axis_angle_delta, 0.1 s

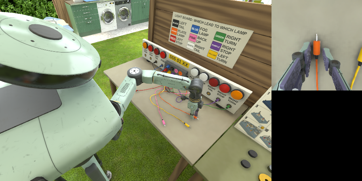R 754 -137 841, 13 -16 -98, -97 -24 -9, 24. Base. Camera 136 -345 1559, 43 60 -68, 81 -59 -1

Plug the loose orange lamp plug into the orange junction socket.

position: 0.0 0.0 -0.2; rotation: 0.66 -0.68 0.34 0.1; gripper: 0.0
base: 0.0 0.0 0.0
